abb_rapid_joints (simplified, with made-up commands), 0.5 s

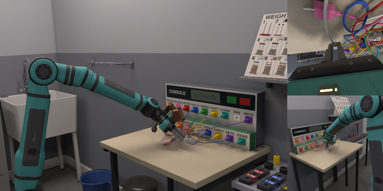R joints 2 7 112 -58 36 83, 800 -132 47, 54 -51 -67, 69 72 0, 15. Camera 67 -1405 531, 38 91 -18, 92 -39 -4
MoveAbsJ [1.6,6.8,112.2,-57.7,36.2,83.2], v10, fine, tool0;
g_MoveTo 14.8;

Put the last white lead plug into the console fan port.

MoveAbsJ [2.0,6.7,111.6,-56.9,36.2,82.0], v10, fine, tool0;
g_MoveTo 0.0;
